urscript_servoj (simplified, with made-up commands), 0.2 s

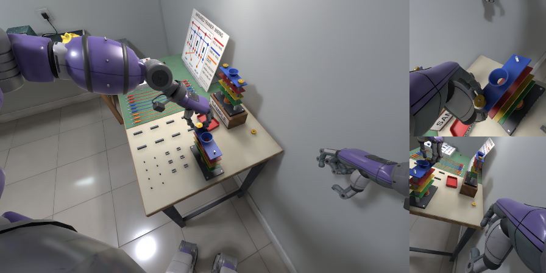R joints 26 93 -39 133 67 -32 28, 327 -248 202, -7 16 -98, 91 42 0, 30, tips 16 16 107, 16 78 108, 6 44 74, -10 40 66. L joints 101 53 -114 104 102 -33 -29, 436 139 168, 0 2 -100, -37 93 2, 27, tips 15 -25 124, 24 -68 125, 6 -68 125, -10 -42 61. Torso joints 523. Base. Camera 93 20 605, 56 16 -82, 27 -96 0
right: servoj([0.4521, 1.6171, -0.6877, 2.3247, 1.1625, -0.5652, 0.4902])
right: rq_move(176)
right: set_thumb([0.016, 0.016, 0.107])
right: set_index([0.016, 0.078, 0.108])
right: set_middle([0.006, 0.044, 0.074])
right: set_ring([-0.010, 0.040, 0.066])
left: servoj([1.7631, 0.9334, -1.9842, 1.8111, 1.7748, -0.5795, -0.5065])
left: rq_move(182)
left: set_thumb([0.015, -0.025, 0.124])
left: set_index([0.024, -0.068, 0.125])
left: set_middle([0.006, -0.068, 0.125])
left: set_ring([-0.010, -0.042, 0.061])
set_torso([0.523])
set_base([0.000, 0.000, 0.0000])

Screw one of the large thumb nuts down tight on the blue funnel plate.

right: servoj([0.4513, 1.6161, -0.6880, 2.3247, 1.1603, -0.5662, 0.4914])
right: rq_move(175)
right: set_thumb([0.015, 0.016, 0.107])
left: servoj([1.7807, 0.9633, -2.0199, 1.9301, 1.3265, -0.5240, 0.1347])
left: rq_move(183)
left: set_ring([-0.010, -0.041, 0.064])
set_base([0.000, 0.000, 0.0001])
